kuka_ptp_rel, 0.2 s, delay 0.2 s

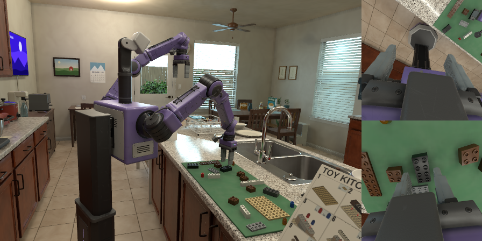R joints 133 14 14 91 -13 -55 40, 549 -240 65, 0 0 -100, -12 -99 0, 44. L joints 154 -3 33 39 55 -157 94, 481 95 526, 0 0 -100, 0 -100 0, 94. Torso joints 811. Base. Camera -520 -1046 523, 65 74 -18, 75 -66 3

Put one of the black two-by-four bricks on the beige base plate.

R: PTP_REL {A1 -1.28, A2 -0.17, A3 -0.38, A4 0.44, A5 -0.96, A6 2.18, A7 -0.41}
L: PTP_REL {A1 0.18, A2 0.08, A3 0.03, A4 0.24, A5 -0.14, A6 0.18, A7 -0.11}
